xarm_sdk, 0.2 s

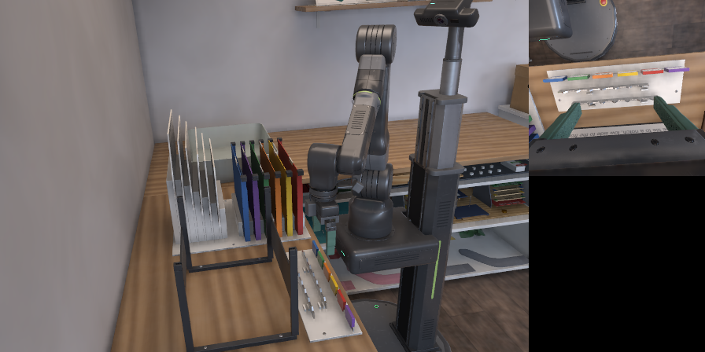R 300 251 159, 0 0 -100, 0 100 0, 110. Base. Camera 592 1194 766, -14 -91 -40, -98 17 -5
arm.set_servo_cartesian([299.8, 251.4, 159.1, -180.0, 0.0, -180.0])
arm.set_gripper_position(850)
base.move(0.0, 0.0, 0.0)

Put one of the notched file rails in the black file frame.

arm.set_servo_cartesian([301.8, 243.7, 151.8, -179.9, 0.0, -171.5])
arm.set_gripper_position(541)
base.move(-0.1, 0.0, 0.0)
